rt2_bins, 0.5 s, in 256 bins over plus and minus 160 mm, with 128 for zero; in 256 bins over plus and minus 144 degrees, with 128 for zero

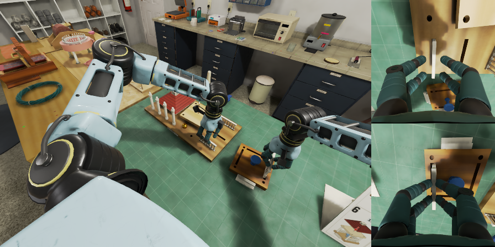R 525 -9 95, 1 -6 -100, -17 98 -6, 2, tips 19 -8 130, 19 11 131, -19 11 131, -19 -8 131. L 456 243 94, 0 0 -100, 100 -1 0, 25, tips 19 21 131, 19 -21 131, -19 -21 131, -19 21 131. Base. Camera 112 56 592, 49 46 -74, 68 -73 0

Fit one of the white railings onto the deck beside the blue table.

0 128 122 124 130 126 128 255 128 128 128 128 128 128 128 128 128 128 128 128 128 128 128 128 128 128 198 128 128 128 128 128 128 128 128 128 128 128 128 128 128 128
